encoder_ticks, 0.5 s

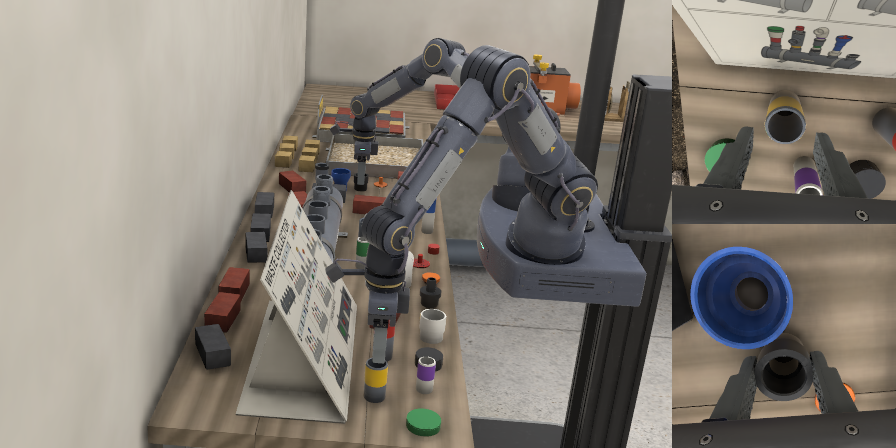R joints 43 57 -2 55 -16 55 -36, 473 -599 38, 0 0 -100, 0 -100 0, 43. L joints 25 34 -21 94 -5 40 -37, 396 492 106, 0 0 -100, 0 -100 0, 51. Torso joints 563. Base. Camera 415 1753 859, 5 -92 -38, -100 -7 5
2538,2693,2026,2678,1866,2670,1636,43,2330,2439,1813,3119,1986,2505,1627,51,563,0,0,2048

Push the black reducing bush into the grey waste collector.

2494,2559,2024,2722,1870,2769,1649,33,2330,2439,1813,3118,1986,2505,1626,51,563,0,0,2048
